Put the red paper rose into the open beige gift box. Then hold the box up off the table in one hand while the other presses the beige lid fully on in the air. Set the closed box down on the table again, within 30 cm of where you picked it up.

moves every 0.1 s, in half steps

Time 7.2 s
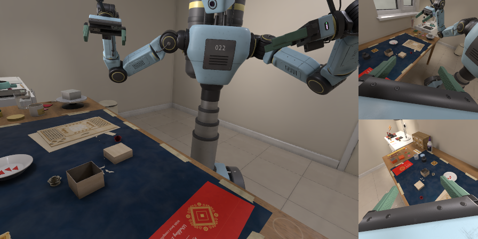C521 R436495416524550417405496469110e417531501 L563492388410536523529511595110e643517428

R500500500500500500497
R501506498502502501500
R503518495504504500492
R505538489508508498500
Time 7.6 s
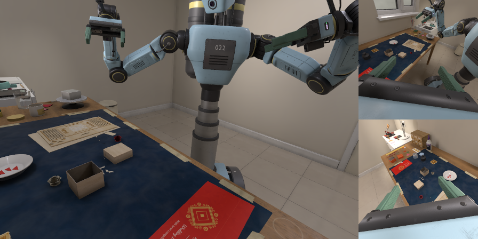C521 R436498416522552418404496471100e417531501 L563492388410536523529511595110e643517428

R507560481513514499489
R509580475519518500500
R512592474522520500490
R513596473522522500500
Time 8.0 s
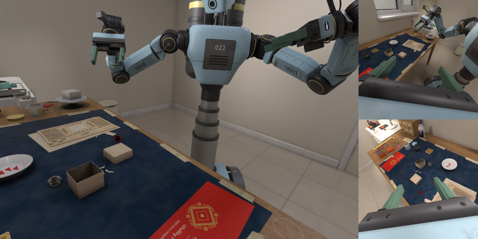C521 R439515410512563423401500484079e418533504 L563492388410536523529511595110e643517428

R513598473522522500490
R511596471522522500500
R510596473523522501490
R512596474523522501500
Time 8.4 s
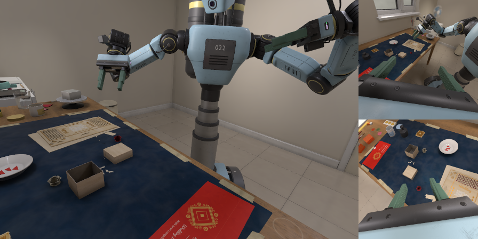C521 R441536404500575434400501501059e417531502 L563492388410536523529511595110e643517428

R513596475522522500492
R512588477519520500500
R511580479519518500500
R511564483514514500500
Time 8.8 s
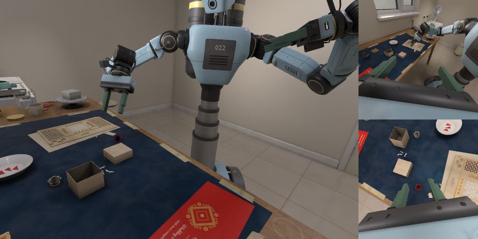C521 R444555399491584446401500516051e416529493 L563492388410536523529511595110e643517428

R509540489510510499500
R505522496
R503508499503500499497
hold
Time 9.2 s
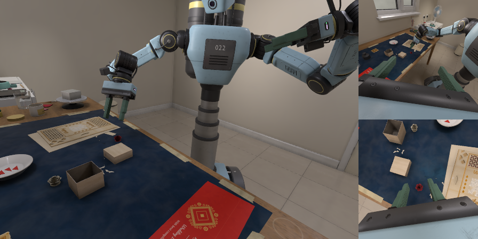C521 R445559398490586450402500519048e417531490 L563492388410536523529511595110e643517428

R500500500500500500500
hold
R500500500
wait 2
R504512500500500500497
R506528502
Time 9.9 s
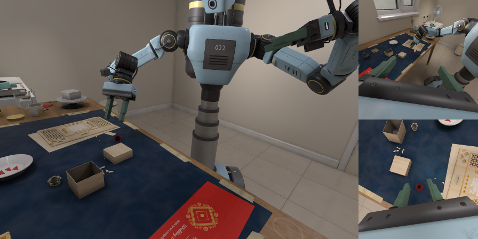C521 R446561398490586450402500519045e417532490 L563492388410536523529511595110e643517428

R508544503500500500497
R508556503
R506560502
R502558501
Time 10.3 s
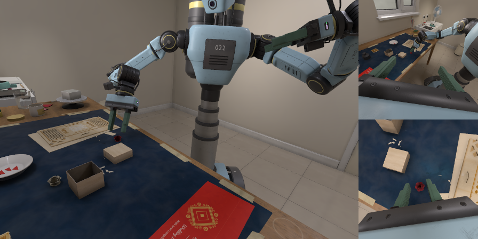C521 R447572398490586450402500519041e420536492 L563492388410536523529511595110e643517428

R499548502
R500534500
R502516501
hold
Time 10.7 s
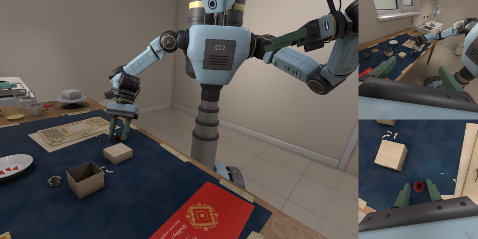C521 R447579398490586450402500519041e422539494 L563492388410536523529511595110e643517428

R500500500
R498500499500500500497
hold
R500500500500500500497
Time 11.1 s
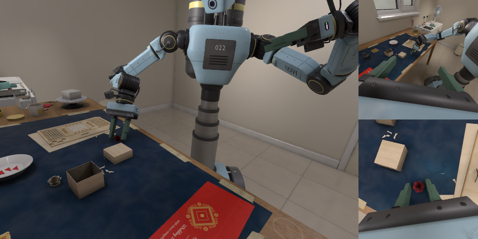C521 R447579398490586449402500519035e422539494 L563492388410536523529511595110e643517428

hold
R500500500500500500497
hold
R500500500500500500497
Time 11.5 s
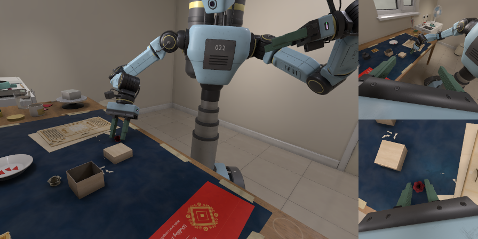C521 R447579398490586449402500519029e422539494 L563492388410536523529511595110e643517428

hold
R500500500500500500497
hold
hold
hold
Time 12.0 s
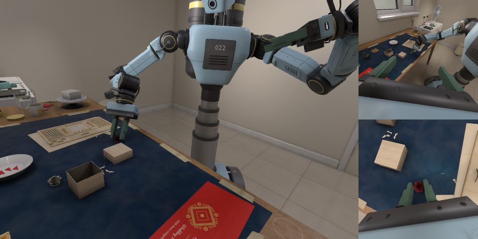C521 R447579398490586449402500519027e422539494 L563492388410536523529511595110e643517428

R499488502500504500497
R501474498502508501496
R500462481503512499500
R500458460501514498500
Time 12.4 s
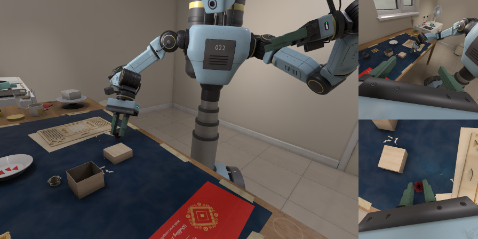C521 R447574397488586451403500524023e422539491 L563492389410536523529511595110e643517428

R498466432501518498500
R499478409503520499500
R499482397503522499497
R500482396501522498496e544494390
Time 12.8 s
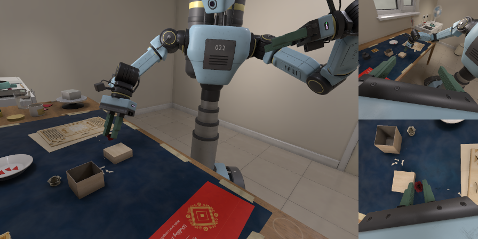C521 R446568379481587455408500539022e430542470 L563492388410536523529511595110e643517428

R502482397500520500509e529468395
R500480396500522500497e524448396
R498482396500522500500e533446400
R496486398500522500500e543444404
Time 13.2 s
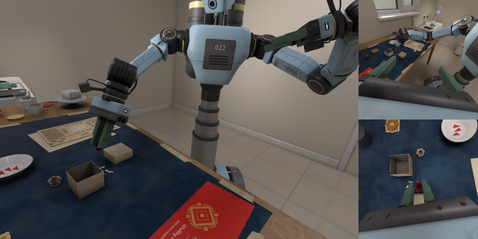C521 R447564356475588459415500553020e437533448 L563492388410536523529511595110e643517428

R498496404501520498496e547438411
R498504413501518498509e550438423
R498506437500514500497e546456446
R498508463499508502509e532474468
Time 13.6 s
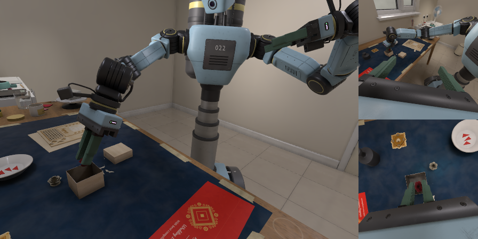C521 R446564338470589465423499564019e448521431 L563492388410536523529511595110e643517428

R500508486e513488487
R500504496
hold
hold
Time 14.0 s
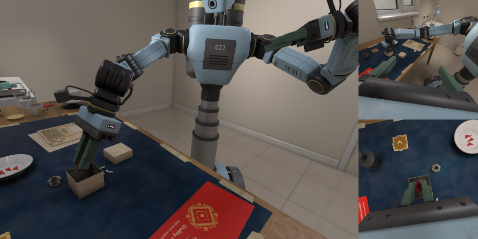C521 R447564336469588464424499565019e450519429 L563492388410536523529511595110e643517428

hold
hold
R500504500
R497508501
R497510501
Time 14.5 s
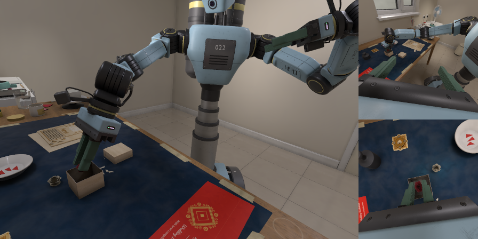C521 R446565336469588464424500565019e450519429 L563492388410536523529511595110e643517428

R497512501
R500512500499502497500
R500512500
R499512502
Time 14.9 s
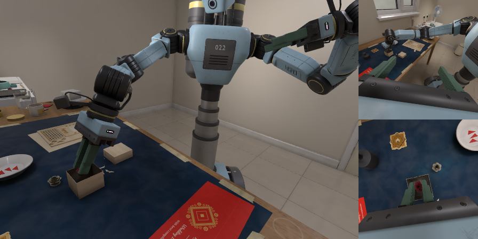C521 R446568336470589464424501565019e450520429 L563492388410536523529511595110e643517428

R499512502
R498510499
R500510500
R500510500
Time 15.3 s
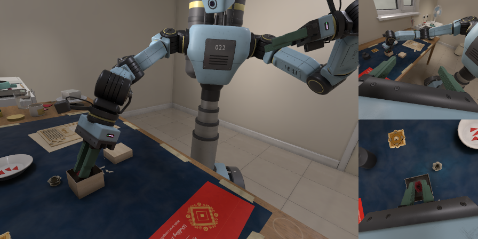C521 R446570336470589464424501565019e451521430 L563492388410536523529511595110e643517428

R500512500
R500512500
R500512500
R500512500
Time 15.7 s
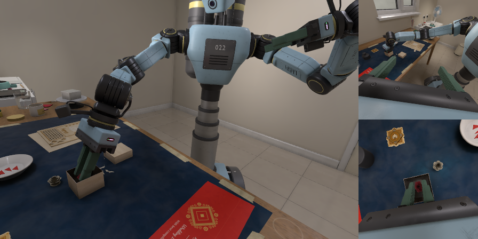C521 R446573336470588464424501565019e451522430 L563492388410536523529511595110e643517428

R500512500
R500512500
R502510501
R502510501e496496500
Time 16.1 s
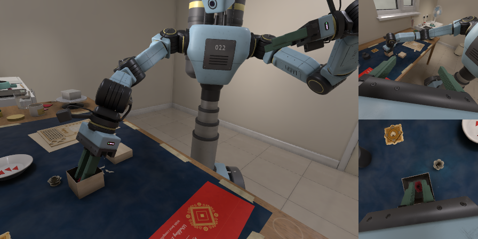C521 R446575336470589464424501565019e452523430 L563492388410536523529511595110e643517428

R500512500
R498510499
hold
hold
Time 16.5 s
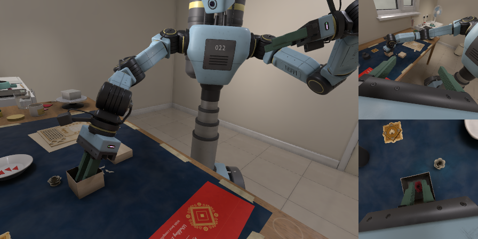C521 R446577336470589464424501565019e452522429 L563492388410536523529511595110e643517428

R500500500499498502510
R500498500501498503503
R499484502
R500466500500500500497
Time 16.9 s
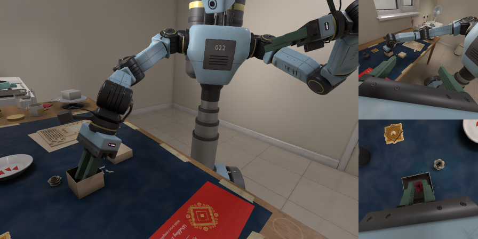C521 R446575336469588464424500565023e451522429 L563492388410536523529511595110e643517428

R498452499
R498448499499500502497
R501458498494500506500
R499472497489500510500
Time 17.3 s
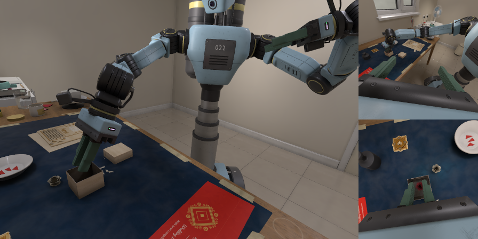C521 R446565336467586461424500565022e448519430 L563492388410536523529511595110e643517428

R498490499486500510500
R498502499486500510540e484504511
R498506499492500509540
R498502499498500503540
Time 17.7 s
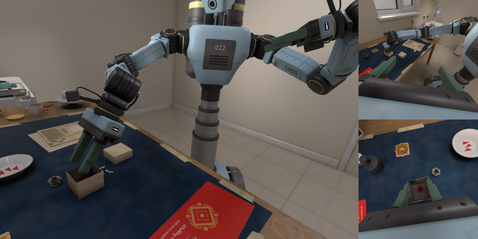C521 R446565336462580455424500565050e445520432 L563492388410536523529511595110e643517428

R502500501500500500539
hold
R500500500
hold
hold
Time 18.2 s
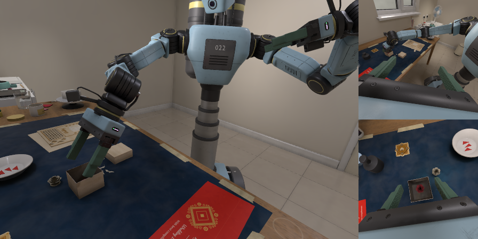C521 R446565336462581455424500565082e445520432 L563492388410536523529511595110e643517428

hold
R500510500
R500522500500498500497
R500538500
R500544500
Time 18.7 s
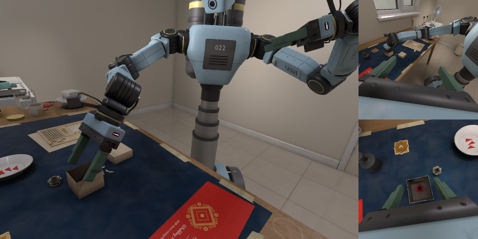C521 R446569336462581455423500564079e446521432 L563492388410536523529511595110e643517428

R502538501
R500526500
R500514500
hold
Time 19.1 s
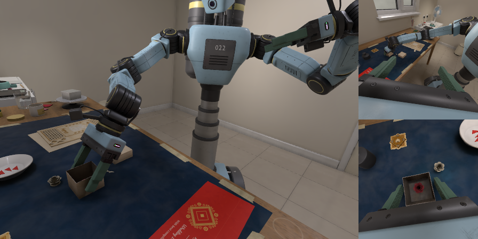C521 R446576336462581455423500564079e448524433 L563492388410536523529511595110e643517428

hold
R500498500500500500497
hold
R500500500500500500497
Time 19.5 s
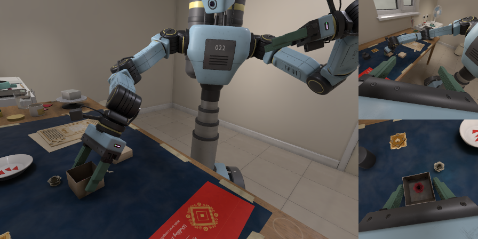C521 R446576336462581455423500564076e448524433 L563492388410536523529511595110e643517428

hold
R500500500500500500497
hold
R500500500500500500497
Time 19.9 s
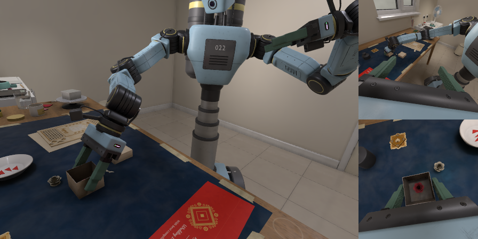C521 R446576336462581455423500564070e448524433 L563492388410536523529511595110e643517428

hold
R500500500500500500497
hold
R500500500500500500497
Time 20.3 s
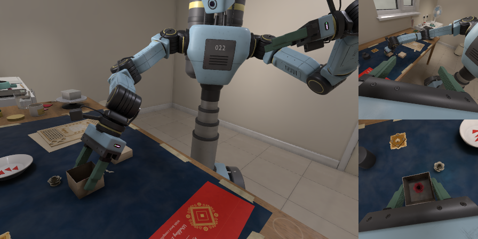C521 R446576336462581455423500564064e448524433 L563492388410536523529511595110e643517428

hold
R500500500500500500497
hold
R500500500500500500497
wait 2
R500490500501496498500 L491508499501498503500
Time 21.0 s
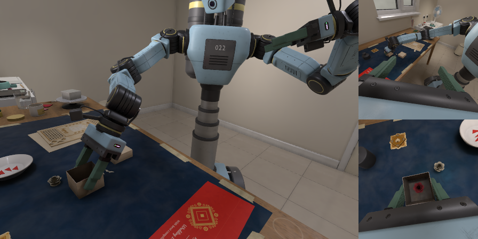C521 R446576336462581455423500564060e448524433 L563492388410536523529511595110e643517428

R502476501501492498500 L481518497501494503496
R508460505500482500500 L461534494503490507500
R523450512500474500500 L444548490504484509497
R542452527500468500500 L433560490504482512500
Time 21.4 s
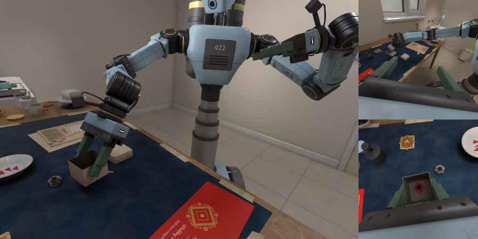C521 R449567338470581450414500551061e442522435 L553501387406531515519511598103e641523430

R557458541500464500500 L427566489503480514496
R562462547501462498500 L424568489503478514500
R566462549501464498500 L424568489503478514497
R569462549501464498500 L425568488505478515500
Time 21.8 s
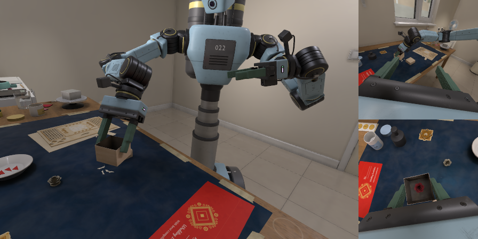C521 R463558349485581443403500526061e433520442 L537515384402520501503509600096e634536435

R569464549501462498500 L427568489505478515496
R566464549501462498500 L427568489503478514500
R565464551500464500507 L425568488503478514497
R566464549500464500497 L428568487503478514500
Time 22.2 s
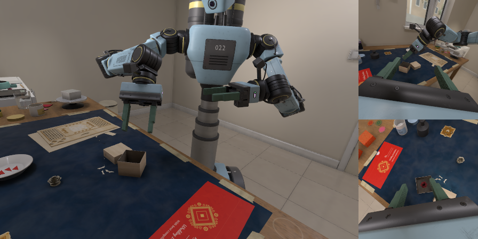C521 R477550360501581441400500499059e428517447 L520530381401509486486506599089e624548441

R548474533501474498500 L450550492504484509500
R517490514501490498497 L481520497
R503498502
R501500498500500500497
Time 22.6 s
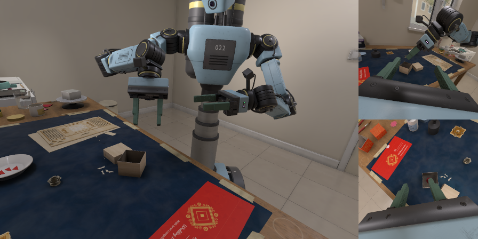C521 R481547363506581442400500491052e426516448 L516535380402507481481504598089e618552444

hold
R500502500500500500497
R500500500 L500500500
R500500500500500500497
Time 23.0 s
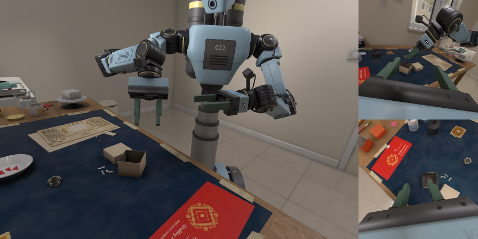C521 R481547363506581441400500491043e426516448 L516534380402507481481504598089e618552444

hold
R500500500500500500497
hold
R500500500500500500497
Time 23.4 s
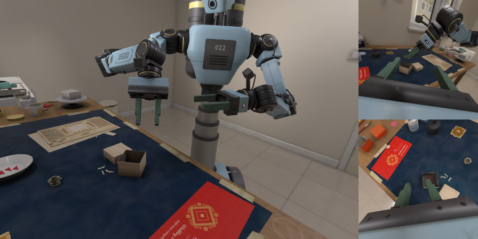C521 R482547363506581441400500491037e426516447 L516534380402507481481504598089e618552444

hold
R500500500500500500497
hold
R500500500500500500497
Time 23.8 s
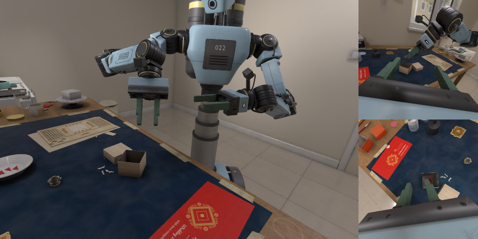C521 R482547363506581441400500491034e426516447 L516534380402507481481504598089e618552444

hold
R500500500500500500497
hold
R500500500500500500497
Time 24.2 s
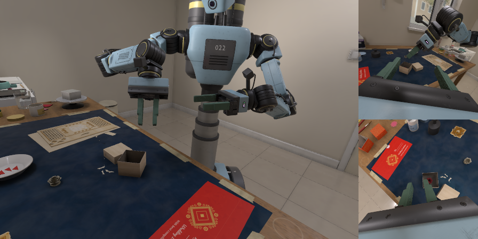C521 R482547363506581441400500491025e426516447 L516534380402507481481504598089e618552444

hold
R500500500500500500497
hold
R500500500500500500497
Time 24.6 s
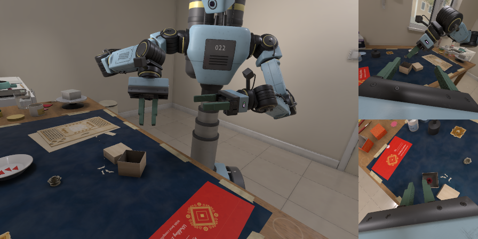C521 R482547363506581441400500491019e426516447 L516534380402507481481504598089e618552444

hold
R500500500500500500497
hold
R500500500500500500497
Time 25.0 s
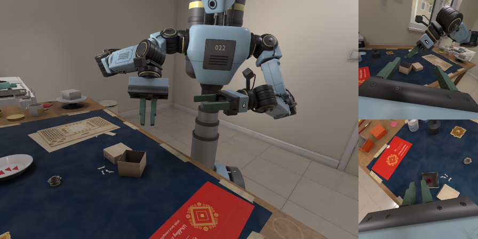C521 R482547363506581441400500491013e426516447 L516534380402507481481504598089e618552444

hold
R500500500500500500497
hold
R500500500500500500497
